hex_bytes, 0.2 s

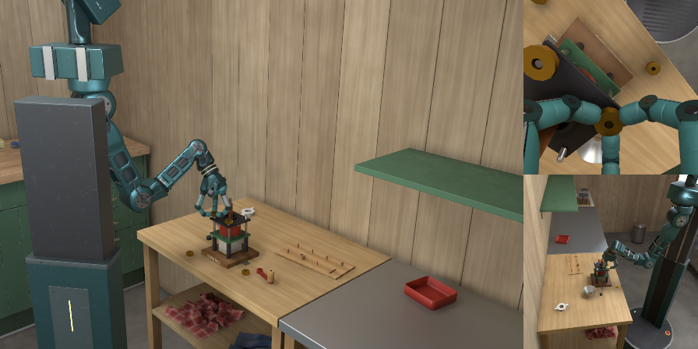R -152 764 1753, 0 100 0, -86 0 51, 20, tips 0 -19 135, 16 9 135, -15 9 134. Base. Camera 1766, 1 33 95, 100 -2 0

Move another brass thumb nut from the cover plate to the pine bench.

8038027C4800800800F6D8007F18028008008007FC80280D800800800
